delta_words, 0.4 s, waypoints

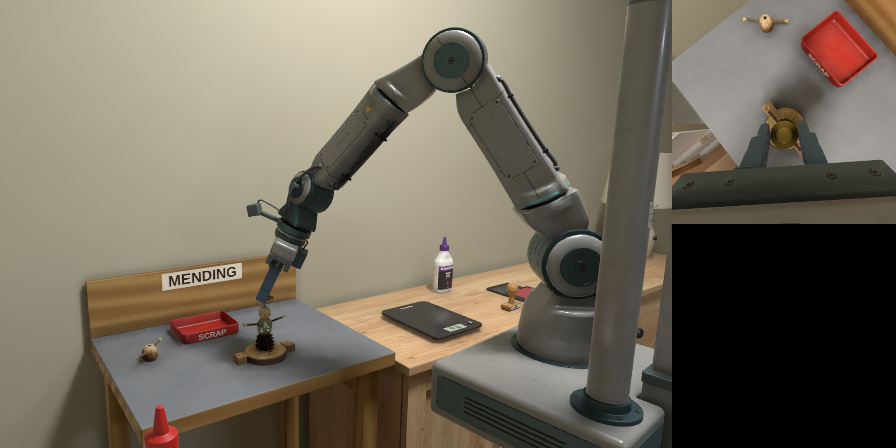R -139 326 1001, -42 91 1, 0 -1 100, 32. Base. Camera 462, 0 18 98, 100 -1 0

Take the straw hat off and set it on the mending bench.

R right 41 down 9 away 12 tipaway 0 close 10 B500500500
